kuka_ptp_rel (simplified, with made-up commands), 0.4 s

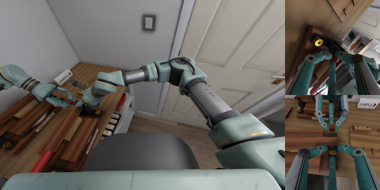R joints 88 -6 -95 98 -131 52 -39, 395 296 145, 12 71 -70, 80 -49 -36, 32, tips 0 -24 147, 21 12 147, -21 12 147. L joints 74 76 -78 84 -84 106 -65, 411 403 122, -11 -67 -73, 83 -47 31, 14, tips 0 17 146, 9 -5 144, -15 -10 146. Torso joints 385. Base. Camera 103 3 556, 64 -1 -77, -1 -100 0

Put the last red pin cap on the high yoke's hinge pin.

R: PTP_REL {A1 -0.07, A2 -0.98, A3 0.03, A4 -1.56, A5 0.64, A6 -0.27, A7 -0.68}
R: GRIP(31.7)
L: GRIP(0.0)
